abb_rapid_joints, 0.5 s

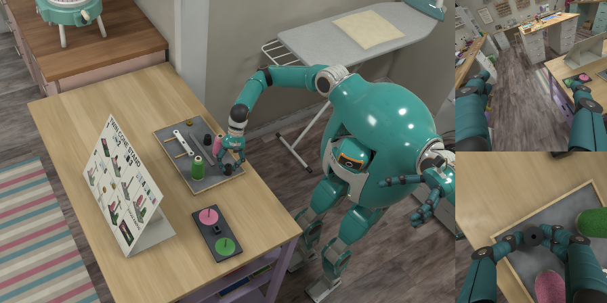R joints 15 63 -11 119 66 -76 65, 406 -315 841, 30 25 -92, 85 -51 14, 24, tips 0 -21 145, 12 21 146, -12 20 146. L joints 32 87 45 137 -89 87 -64, 355 298 1314, 90 -24 -38, -35 -89 -28, 126, tips 0 75 145, 12 -74 147, -12 -74 147. Torso joints 478. Base. Camera 1138 537 2207, -43 -51 -75, -81 58 7
T_ROB_R: MoveAbsJ [15.3,63.4,-11.0,119.1,65.8,-75.7,65.0], vmax, fine, tool0;
T_ROB_R: g_MoveTo 23.9;
T_ROB_R: Set_thumb [0.0,-20.7,144.7];
T_ROB_R: Set_index [11.5,20.8,146.1];
T_ROB_R: Set_middle [-11.5,20.0,146.0];
T_ROB_L: MoveAbsJ [32.5,86.6,44.8,137.4,-89.0,86.9,-64.0], vmax, fine, tool0;
T_ROB_L: g_MoveTo 126.1;
T_ROB_L: Set_thumb [0.0,75.1,145.4];
T_ROB_L: Set_index [11.5,-74.1,146.5];
T_ROB_L: Set_middle [-11.5,-74.1,146.5];
Set_torso [477.9];
Set_base [0.0,0.0,0.0];

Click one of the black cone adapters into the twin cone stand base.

T_ROB_R: MoveAbsJ [32.0,56.6,-18.0,116.2,59.4,-85.9,82.5], vmax, fine, tool0;
T_ROB_R: g_MoveTo 9.2;
T_ROB_R: Set_thumb [0.0,-1.7,136.5];
T_ROB_R: Set_index [11.5,5.1,141.1];
T_ROB_R: Set_middle [-11.5,5.2,141.0];
Set_base [0.0,0.2,0.0];
